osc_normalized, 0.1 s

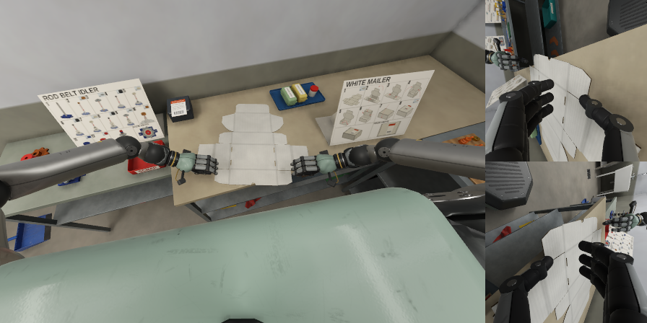R 357 -297 66, 16 79 -59, 12 58 81, 40, tips 0 -30 145, 23 28 146, 0 28 146, -23 28 146. L 431 66 64, -15 -78 -60, 11 59 -80, 40, tips 0 30 145, 23 -28 146, 0 -28 146, -23 -28 146. Base. Head -11 62. Camera 117 -13 697, 46 -9 -88, -18 -98 0

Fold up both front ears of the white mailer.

[0.001, 0.008, -0.025, 0.000, 0.000, 0.000, 0.36, 0.000, 0.000, 0.000, 0.000, 0.000, 0.000, 0.000, 0.000, 0.000, 0.000, 0.000, 0.000, -0.002, -0.004, -0.024, 0.000, 0.000, 0.000, 0.36, 0.000, 0.000, 0.000, 0.000, 0.000, 0.000, 0.000, 0.000, 0.000, 0.000, 0.000, 0.000, 0.000, 0.000, 0.000, 0.000, 0.000]
